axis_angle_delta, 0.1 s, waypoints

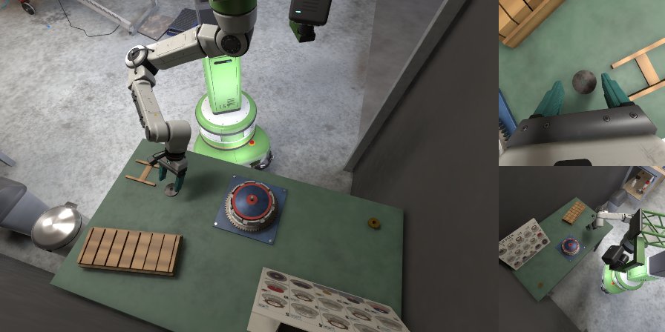R 611 -327 60, 32 -36 -88, -76 -65 0, 70. Base. Camera 1136 -158 970, -49 13 -86, 24 97 1

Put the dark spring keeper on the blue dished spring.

position: 0.4 -0.6 -2.5; rotation: 0.16 0.85 0.51 0.5
base: 0.0 0.0 0.0
